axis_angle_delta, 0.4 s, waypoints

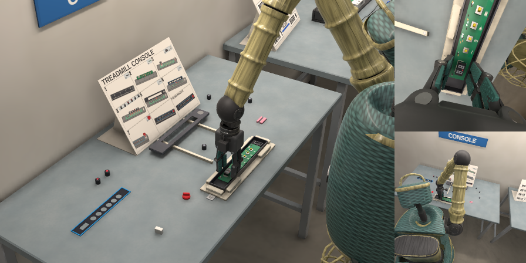R 525 -36 57, 0 -1 -100, -98 21 0, 41. Base. Camera 136 1309 1171, 29 -77 -57, -94 -35 0

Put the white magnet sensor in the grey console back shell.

position: 1.8 3.9 4.0; rotation: 0.80 0.35 -0.49 0.8; gripper: 4.0
